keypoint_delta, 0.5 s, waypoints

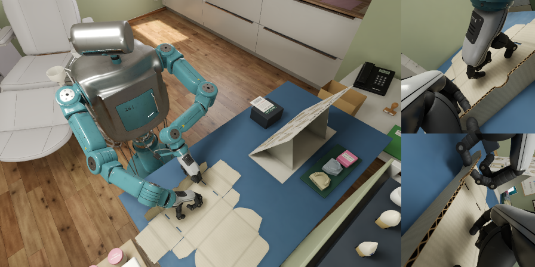R -87 890 329, 22 92 -33, 82 1 57, 38, tips 15 10 114, 15 83 115, 6 43 75. L -81 863 454, 6 100 -6, -70 9 70, 4, tips 17 -27 105, 20 -48 106, 6 -44 73. Base. Camera 898, -5 77 63, 100 6 0

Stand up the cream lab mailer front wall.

R499517500496501503488504499t502503501i504499503m500500500 L500498495499500500493501506t502481493i503515488m500500495
